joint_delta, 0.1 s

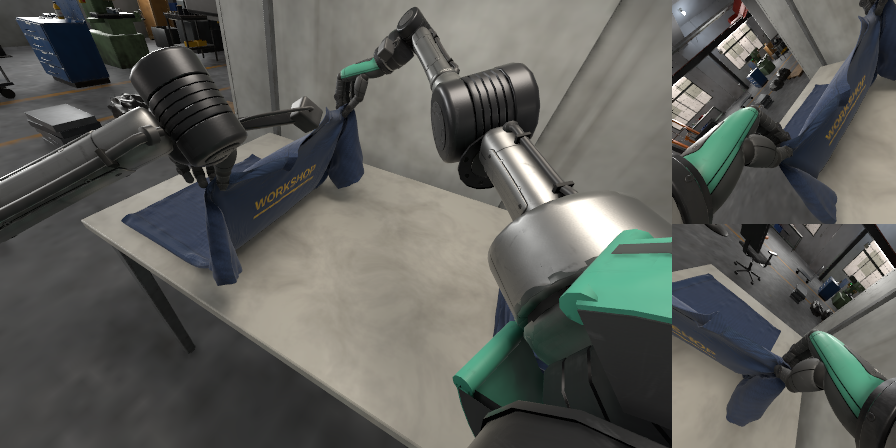R joints 101 35 -22 11 58 -79 -57, 673 -481 278, 12 6 -99, 88 45 13, 0, tips 22 48 122, 17 59 126, 5 39 120, -13 47 122, -28 50 110. L joints 87 6 -70 102 28 -97 69, 508 -121 274, 30 -4 -95, -94 14 -30, 0, tips 14 -42 125, 22 -53 126, 5 -51 127, -12 -47 122, -28 -49 109. Torso joints 242. Base. Head -35 35. Camera 127 -51 503, 59 -47 -65, -57 -82 7

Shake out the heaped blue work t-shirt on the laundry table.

R501499499498499501501500t498526484i502479491m500500499r500501500l500500500 L500502502500503501497501t506461478i497523489m500514492r500499500l500499500 B468485499
